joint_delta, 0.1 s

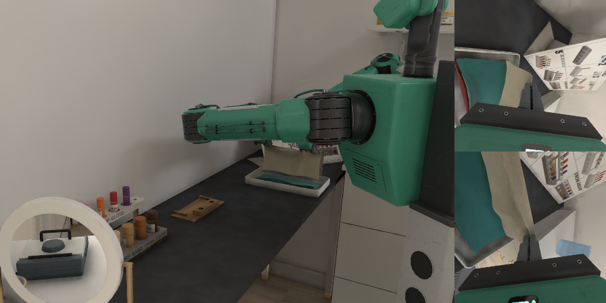R joints 104 6 -119 99 -104 100 -127, 580 -71 148, 38 -60 -70, 46 -53 71, 3. L joints 78 34 -85 90 75 -43 99, 727 51 147, 45 -55 -71, 46 -53 71, 2. Torso joints 602. Base. Camera -777 868 567, 89 -37 -26, -38 -92 3

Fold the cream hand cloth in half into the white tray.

R501502499503500500501502 L500498500501497500503502 B500500500
